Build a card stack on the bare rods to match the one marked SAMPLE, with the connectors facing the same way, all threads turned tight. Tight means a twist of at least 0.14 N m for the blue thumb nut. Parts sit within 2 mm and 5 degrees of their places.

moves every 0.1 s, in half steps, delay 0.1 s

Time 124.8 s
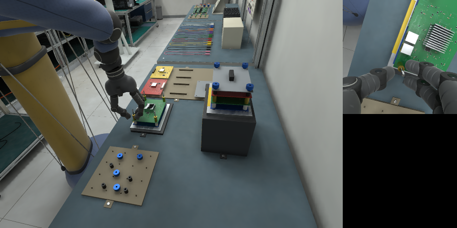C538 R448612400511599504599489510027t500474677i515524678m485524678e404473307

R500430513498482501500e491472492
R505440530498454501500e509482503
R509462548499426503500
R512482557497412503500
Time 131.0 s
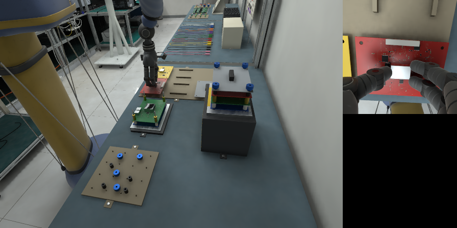C538 R463619481501600500479501402029t500475676i515527678m485527678e480483387

R497424499500504500500e505444488
R499420485498522501500e498446473
R498426469498546501500e486454452
R499450452498570501500e475476435
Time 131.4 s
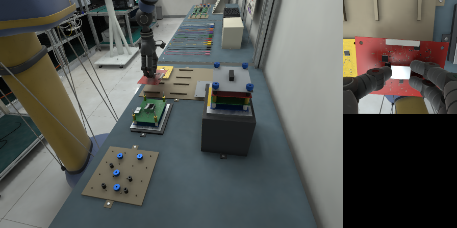C538 R463603478501600500462501407029t500475676i515527678m485527678e480472381

R498476442498586501500e467494424
R499492437498590501500e462502422
R497496438500590500500e457504426
R497498440500592500500e456502428
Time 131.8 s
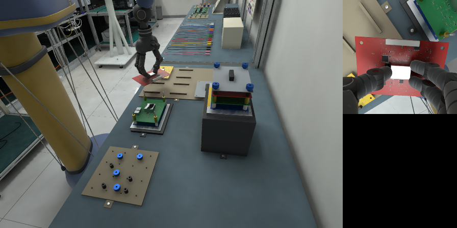C538 R463601464500600500413501451029t500475676i515527678m485527678e472471366

R497498438498594501500
R497496438498592501500
R497496438500592500500
R499496437500592500500e443500428
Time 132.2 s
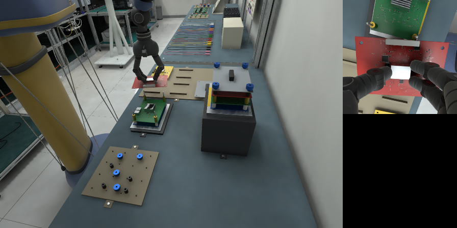C538 R463601450500600500402500519029t500475676i515527678m485527678e461473351

R499498437500592500500e443498434
R497498438498592501500e444498436
R497498438498592501500e440502438
R497498438497592499500e440498439
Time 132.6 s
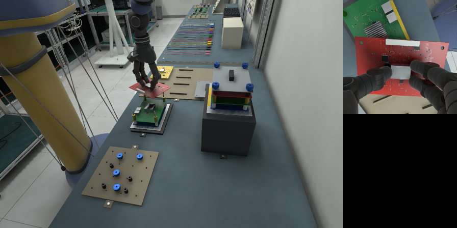C538 R463601436500600501437499578029t500475676i515527678m485527678e450472337

R498496435497592499500e439494442
R499496439499590498500e438494446
R499496444499584498500
R497496457497564499500
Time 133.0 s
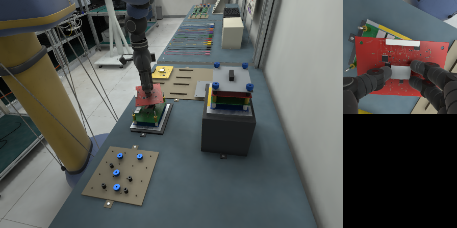C538 R464601422501600500500500600029t500475676i515527678m485527678e437471326

R497496472498544501500
R499498490500522500500
R499498498
hold
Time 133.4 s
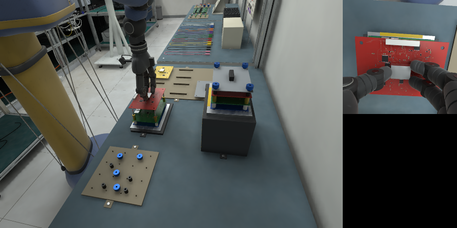C538 R464601418501600500521500598029t500475676i515527678m485527678e434471324

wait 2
R496500501
R498504501
R498508501
R498508501
